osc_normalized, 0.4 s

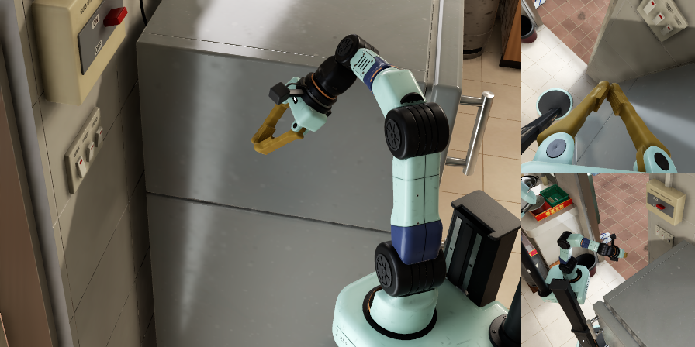R 115 -320 1395, 54 -32 -78, -29 -94 18, 0. Camera 750 572 2246, -44 -62 -64, -83 55 4

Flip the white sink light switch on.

[0.369, -0.235, -0.100, -0.114, -0.380, -0.160, 1.00]
